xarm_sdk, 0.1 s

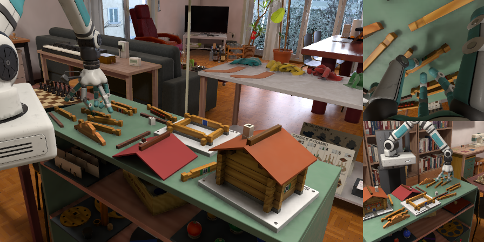R 397 445 46, 0 0 -100, 88 48 0, 25, tips 0 -21 147, 113 -37 129, 12 17 147, -12 17 147, -112 -36 129. Base. Camera 87 -694 470, 49 78 -39, 85 -52 3
arm.set_servo_cartesian([397.3, 444.8, 45.6, 179.8, 0.0, 118.7])
arm.set_gripper_position(136)
arm.move_thumb(0.0, -20.7, 146.9)
arm.move_index(112.8, -36.8, 129.0)
arm.move_middle(12.2, 16.6, 146.6)
arm.move_ring(-12.1, 16.6, 146.8)
arm.move_little(-112.4, -36.5, 129.1)
base.move(0.0, 0.0, 0.0)

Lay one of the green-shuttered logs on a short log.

arm.set_servo_cartesian([397.7, 444.7, 39.9, 179.9, -0.1, 118.7])
arm.set_gripper_position(139)
arm.move_thumb(0.0, -20.1, 146.5)
arm.move_index(113.2, -36.8, 129.5)
arm.move_middle(12.3, 17.0, 146.7)
arm.move_ring(-12.3, 17.0, 146.9)
arm.move_little(-112.2, -36.5, 129.4)
base.move(0.0, -0.1, 0.0)
